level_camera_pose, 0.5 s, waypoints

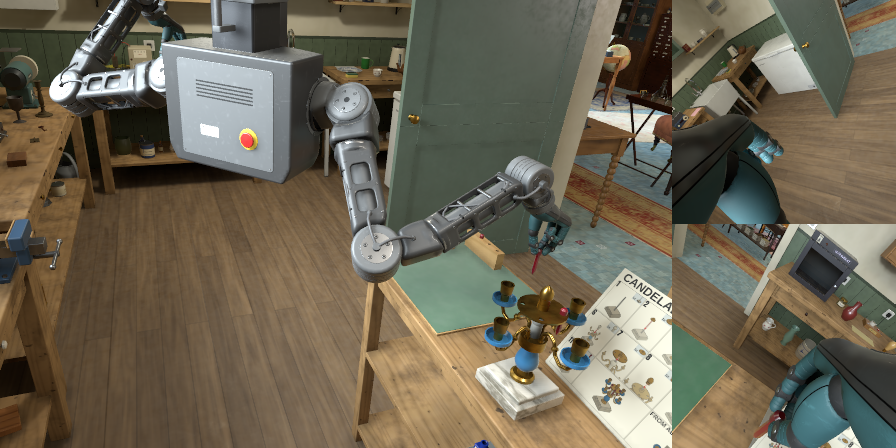R 508 553 1005, 0 100 0, 93 0 37, 7, tips 16 35 124, 24 58 125, 6 56 125, -10 43 56. L -498 290 1666, 0 100 0, -43 0 -90, 96, tips 15 12 123, 21 -106 124, 4 -106 125, -13 -107 122. Base. Camera 861, 3 46 89, 100 -6 0
R627638501500600500593500537007t500500500i500500500m500500500r500500500 L375572666500600500457500410096t500500500i500500500m500500500r500500500 B500500500

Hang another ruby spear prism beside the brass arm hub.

R624634476499600501593501537000t501507498i499496499m500497499 L375572667500600500457500410096
